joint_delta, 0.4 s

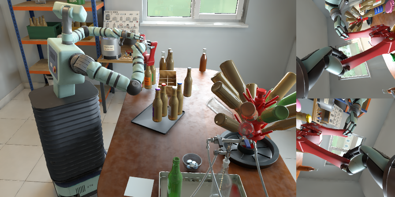R joints 54 49 -21 117 50 -51 -12, 605 -124 374, 93 2 -37, 13 91 40, 10, tips 11 33 102, 21 55 106, 6 56 106. L joints 83 65 -64 105 31 -11 8, 626 73 375, 90 -26 -34, 11 91 -39, 10, tips 9 -34 101, 20 -57 106, 5 -58 106. Torso joints 213. Base. Camera -301 -1542 899, 45 74 -49, 85 -52 0

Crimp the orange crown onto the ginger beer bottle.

R659488386464569331490490t505523488i497484495m499485494 L760464260491630412448490t506479489i498515495m499515493 B500500500
